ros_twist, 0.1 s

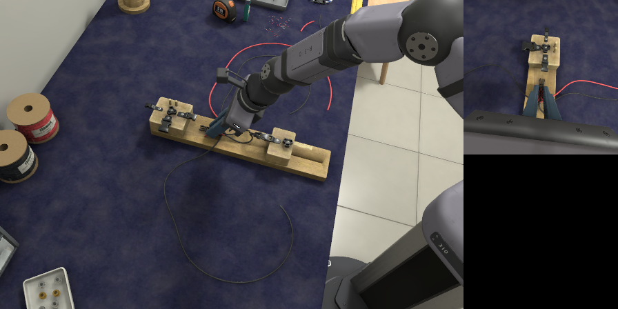R 313 -523 37, 30 -34 -89, -74 -67 1, 13. Camera 612 -29 853, -31 -43 -85, -87 49 7

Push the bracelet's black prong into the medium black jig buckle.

twist: {linear: {x: -0.002, y: 0.006, z: 0.040}, angular: {x: -0.16, y: -0.22, z: 0.04}}
gripper: {position: 0.000}
